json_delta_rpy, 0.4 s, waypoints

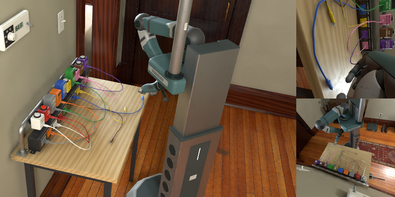R 327 54 57, 51 -35 -78, 57 82 0, 14, tips 18 26 107, 17 68 108, 6 43 74. Base. Camera -1180 1057 1216, 69 -46 -55, -49 -86 11

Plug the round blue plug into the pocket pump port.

{"arm": {"position": {"x": 31.7, "y": 4.2, "z": -23.4}, "rotation": {"roll": 0.6, "pitch": 0.3, "yaw": -0.4}, "grip": 0.08, "thumb": {"thumb_x": -0.3, "thumb_y": 3.8, "thumb_z": -0.9}, "index": {"index_x": 0.5, "index_y": -2.9, "index_z": -1.0}, "middle": {"middle_x": -0.7, "middle_y": -0.1, "middle_z": -0.1}}}
